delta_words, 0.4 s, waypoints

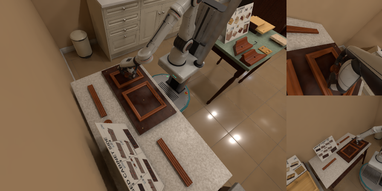R -73 837 682, 0 100 0, -89 0 46, 20, tips 24 38 155, 24 95 157, 9 64 91, -14 61 81, -31 59 73. Base. Camera 873, 6 86 51, 100 -7 0

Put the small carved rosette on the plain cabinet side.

R right 1 down 4 near 1 tipaway 0 close 15t500504499i500496499m500499501r500500500l501500500 B500500500
